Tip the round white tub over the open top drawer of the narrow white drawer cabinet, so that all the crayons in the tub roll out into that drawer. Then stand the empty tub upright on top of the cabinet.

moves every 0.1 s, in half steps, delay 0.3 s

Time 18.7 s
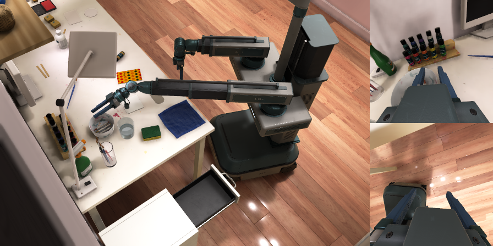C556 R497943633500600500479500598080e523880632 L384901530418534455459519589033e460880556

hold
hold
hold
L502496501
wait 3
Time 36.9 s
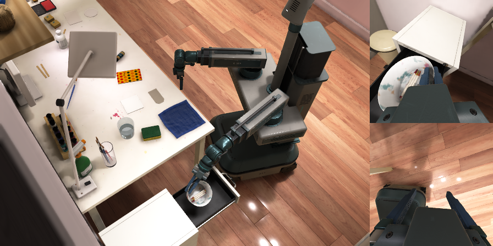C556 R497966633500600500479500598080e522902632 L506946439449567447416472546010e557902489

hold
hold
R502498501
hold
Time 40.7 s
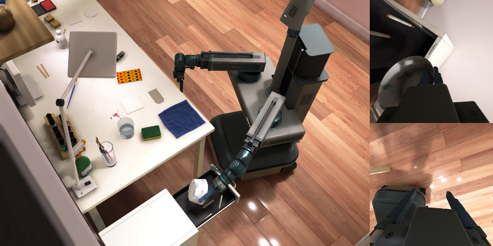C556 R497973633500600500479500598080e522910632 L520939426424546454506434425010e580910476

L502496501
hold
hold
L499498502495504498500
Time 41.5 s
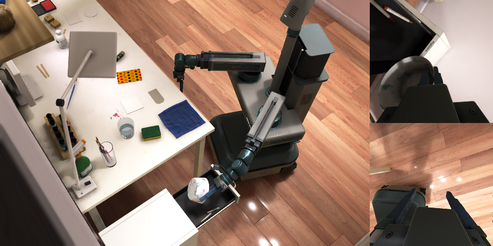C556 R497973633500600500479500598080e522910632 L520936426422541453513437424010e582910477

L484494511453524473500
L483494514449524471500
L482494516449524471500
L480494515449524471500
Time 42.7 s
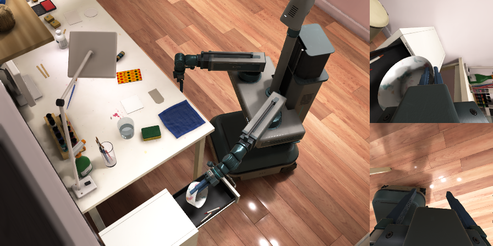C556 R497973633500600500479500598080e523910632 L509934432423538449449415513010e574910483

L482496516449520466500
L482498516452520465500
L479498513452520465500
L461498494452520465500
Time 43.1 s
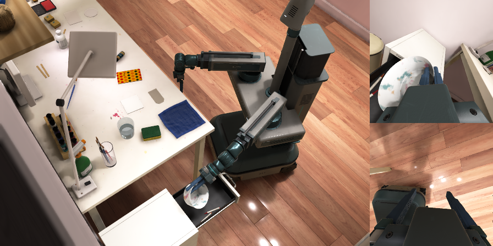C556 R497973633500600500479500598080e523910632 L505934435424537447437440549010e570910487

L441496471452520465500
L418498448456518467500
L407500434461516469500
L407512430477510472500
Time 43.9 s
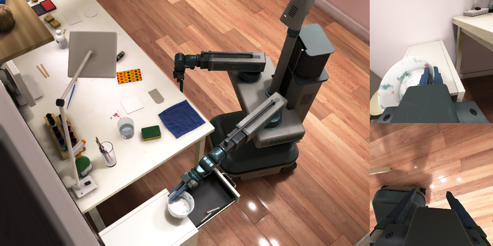C556 R497973633500600500479500598080e523910632 L481935425427539443443512581010e546910476

L482518486508498492500
L494506495
L498500499501500498500
hold
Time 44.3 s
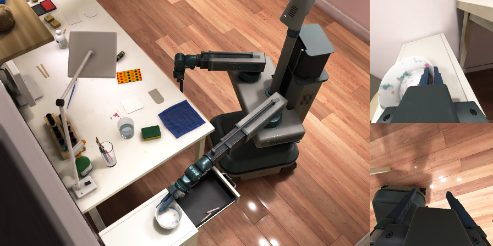C556 R497973633500600500479500598080e523910632 L469942415433550446446515582010e531910465

hold
hold
hold
hold
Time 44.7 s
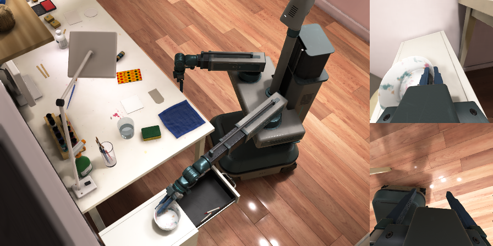C556 R497973633500600500479500598080e523910632 L468943414434553447446515582010e529910463

L503496499
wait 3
L502498501
L502502501503500499500
L500506500503500497500
L500508500504500495500
L500508500502500495500
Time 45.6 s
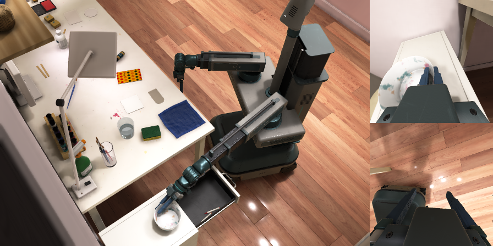C556 R497973633500600500479500598080e523910632 L468944414434553447446515583010e529910463

L502508501502500495500
L501508503504500495500
L502496501500500500500
hold
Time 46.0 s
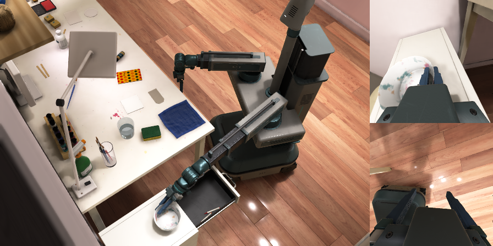C556 R497973633500600500479500598080e522910632 L468946414436556448446515583010e528910462

hold
hold
hold
hold
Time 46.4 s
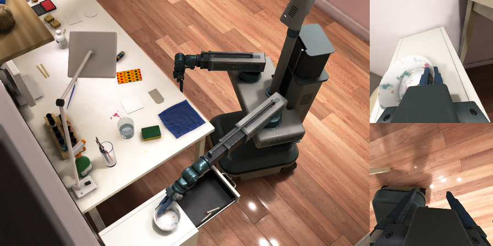C556 R497973633500600500479500598080e522910632 L468946414436556448446515583010e528910462

L500496500500500500516
hold
hold
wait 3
L502496501499500502507
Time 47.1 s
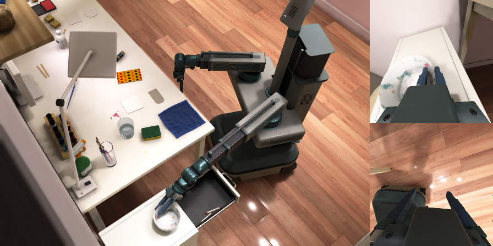C556 R497973633500600500479500598080e522910632 L468946414436556448446515583025e527910462

L502490501498500504500
L500482500495500506500
L500468500490500513500
L500452500486500518540
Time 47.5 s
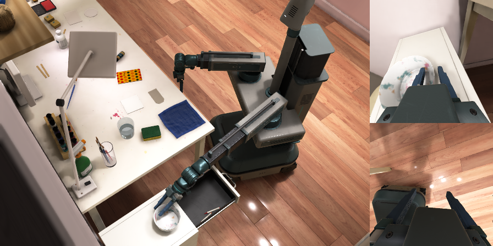C556 R497973633500600500479500598080e522910632 L468945414436556448446515583033e528910462

L502440501481500522540
L508432506478500525533
L531434525480500524500
L555442544484500521500
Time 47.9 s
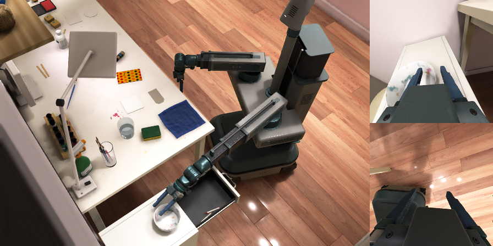C556 R497973633500600500479500598080e522910632 L468939413431545444444516582054e530910464

L562454552486500516500
L556464547491500511500
L540474533492500508500
L524482520496500505500
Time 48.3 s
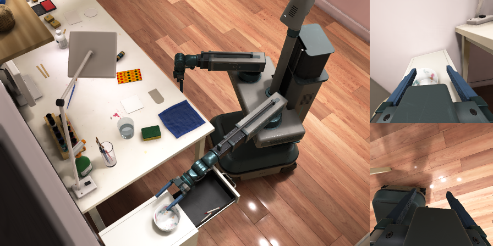C556 R497973633500600500479500598080e522910632 L475927419425526439442517579080e539910472

L512490508
L505494502499500502500
hold
hold
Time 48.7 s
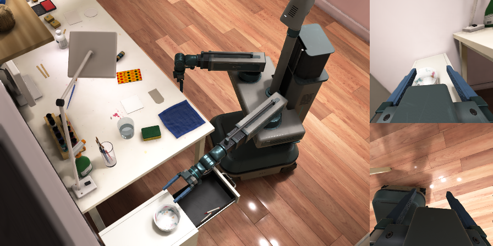C556 R497973633500600500479500598080e522910632 L482923426424519438441518579080e549910480

L500498500
hold
hold
L500498500500500500500
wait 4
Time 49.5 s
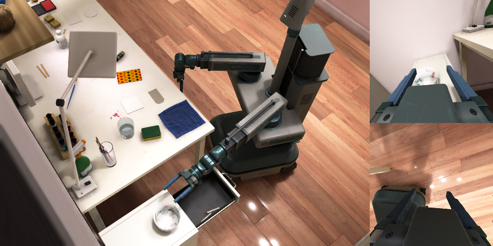C556 R497973633500600500479500598080e522910632 L483922425424519438441518579080e549910480

hold
hold
hold
hold
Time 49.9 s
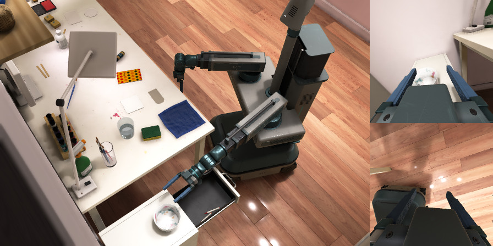C556 R497973633500600500479500598080e523910632 L482922425424519438441518579080e549910480

hold
hold
hold
hold
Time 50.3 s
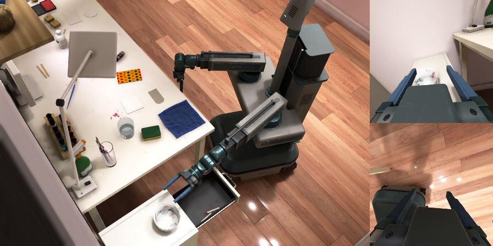C556 R497973633500600500479500598080e523910632 L482922425424519438441518579080e549910480

done
